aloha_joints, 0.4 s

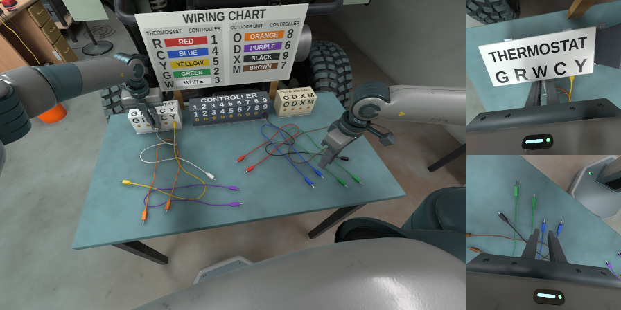R joints 74 87 -92 134 -104 78 34, 366 -439 78, 0 0 -100, -27 96 0, 25. L joints 88 13 -109 58 -82 71 -145, 755 96 48, 3 0 -100, -17 -99 0, 11. Torso joints 717. Base. Camera 121 -25 632, 55 -18 -82, -32 -95 0
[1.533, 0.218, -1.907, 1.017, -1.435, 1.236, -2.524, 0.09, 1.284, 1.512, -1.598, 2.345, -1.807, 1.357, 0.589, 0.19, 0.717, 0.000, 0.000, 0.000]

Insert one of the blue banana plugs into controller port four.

[1.531, 0.211, -1.904, 0.998, -1.458, 1.204, -2.527, 0.00, 1.177, 1.461, -1.661, 2.282, -1.930, 1.239, 0.572, 0.19, 0.717, 0.000, 0.000, 0.001]
